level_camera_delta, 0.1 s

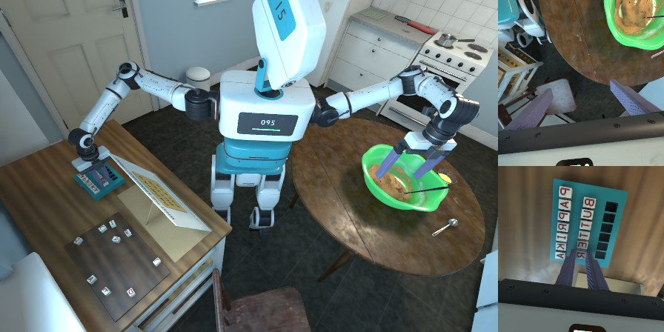R -526 950 661, 0 100 0, 63 0 78, 22. L 569 574 511, 0 100 0, 100 0 7, 128. Base. Camera 1003, 9 75 65, 99 -12 0

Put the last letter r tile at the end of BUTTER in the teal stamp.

R500507500500501500488 L498499499500500500500 B500500500
